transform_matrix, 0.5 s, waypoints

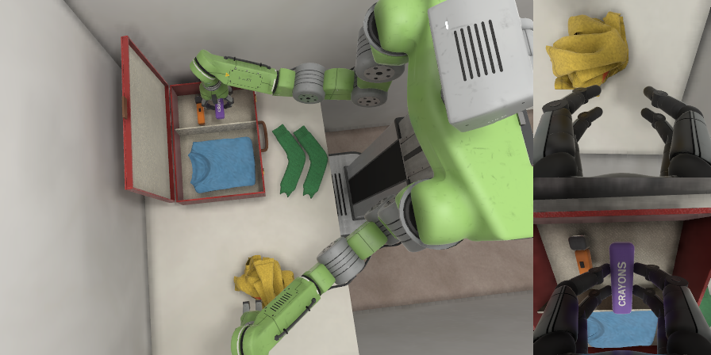R 519 -305 95, -1 0 -100, -100 1 1, 27, tips 18 -21 146, 18 22 146, -18 21 146, -18 -22 146. L 469 438 160, 0 0 -100, 1 100 0, 59, tips 18 37 146, 18 -38 146, -18 -38 146, -18 38 146. Base. Camera 401 219 1257, -2 -19 -98, -99 12 -1
right matrix: -0.010 -1.000 -0.006 0.519 -1.000 0.010 0.000 -0.305 0.000 0.006 -1.000 0.095; gripper: 0.027; thumb: 0.018 -0.021 0.146; index: 0.018 0.022 0.146; middle: -0.018 0.021 0.146; ring: -0.018 -0.022 0.146
left matrix: -1.000 0.007 0.000 0.469 0.007 1.000 -0.001 0.438 0.000 -0.001 -1.000 0.160; gripper: 0.059; thumb: 0.018 0.037 0.146; index: 0.018 -0.038 0.146; middle: -0.018 -0.038 0.146; ring: -0.018 0.038 0.146
base: 0.000 0.000 0.000

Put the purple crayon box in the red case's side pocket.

right matrix: -0.001 -1.000 0.001 0.521 -1.000 0.001 -0.001 -0.309 0.001 -0.001 -1.000 0.045; gripper: 0.012; thumb: 0.018 -0.008 0.142; index: 0.018 0.004 0.140; middle: -0.018 0.004 0.140; ring: -0.018 -0.006 0.140
left matrix: -1.000 0.007 -0.001 0.469 0.007 1.000 -0.002 0.438 0.001 -0.002 -1.000 0.160; thumb: 0.018 0.038 0.146; index: 0.018 -0.037 0.147; middle: -0.018 -0.037 0.147; ring: -0.018 0.037 0.147
